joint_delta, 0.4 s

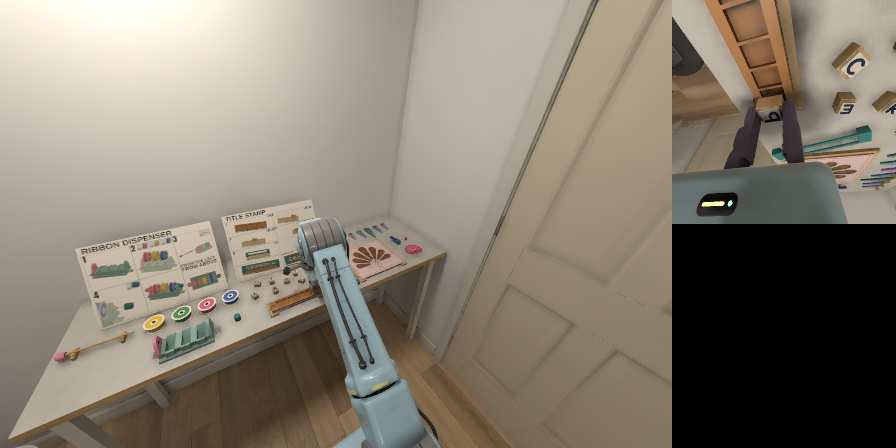R joints 4 54 -7 78 -8 56 62, 668 -92 55, -1 -1 -100, 100 0 -1, 26. Torso joints 518. Camera 20 142 730, 76 -41 -50, -47 -88 0

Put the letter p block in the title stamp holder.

R501513500500506483504494
